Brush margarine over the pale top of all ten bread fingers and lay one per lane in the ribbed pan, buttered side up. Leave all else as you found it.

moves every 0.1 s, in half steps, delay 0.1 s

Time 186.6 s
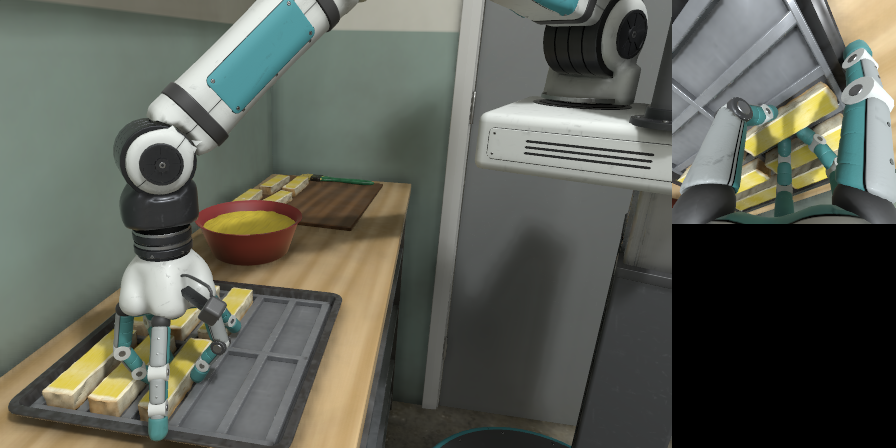C520 R456592367500600499402500518034t500474646i596469642m515520646r486520646l401468640e527469409

Rt500499500m501501500r499501500
Rt500497500m502503500r498503500l501500501
Rt500494500i505499497m504505500r495506500l496498497
Ri506498496m504506500r494507500l492497494
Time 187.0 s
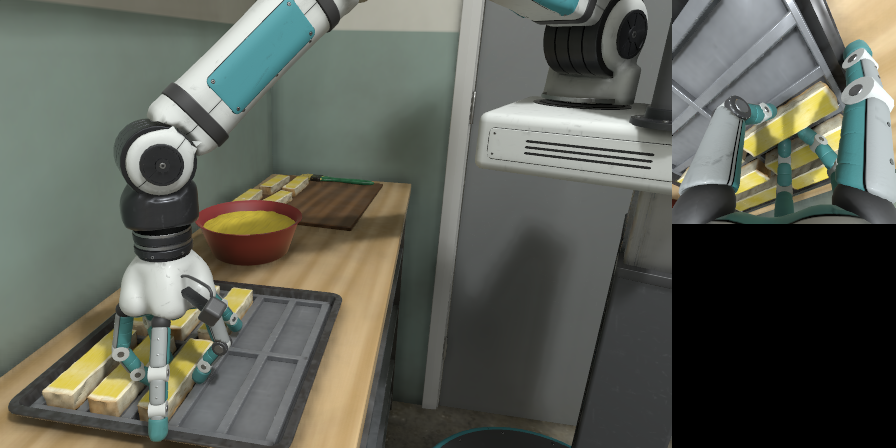C520 R456592367500600499402500518039t500471646i597468641m516521646r485522645l399467639e527469409

Rt500498500i513496490m504506501r494507501
R502476501m503505501r495506502l495499496
R500448503t500499500i509497492m503506501r495507502l496499496
R502422510i505498495m501502500r499502501
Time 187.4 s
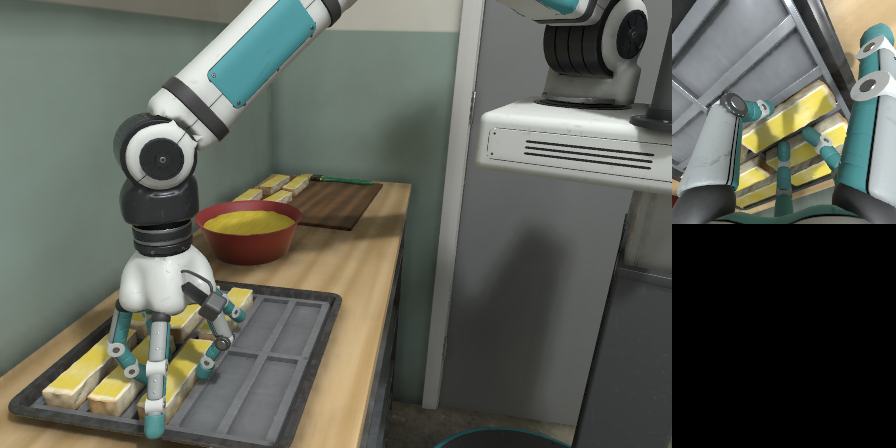C520 R456587367500600499402500518051t500468646i609465632m520527647r479529647l393465634e529465410

R506412521i503499497m499500500r501499500l496499497
R507430548r502497500l494498495
R510464581m499499500
R511488603501502498500
